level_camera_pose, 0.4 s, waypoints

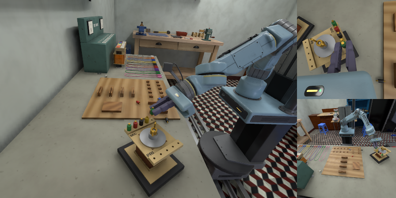R 41 238 351, -82 49 -28, -33 0 95, 10. Base. Camera 377, 5 51 86, 100 -9 0
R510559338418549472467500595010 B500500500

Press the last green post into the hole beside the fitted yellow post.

R511563338417549472467499595000
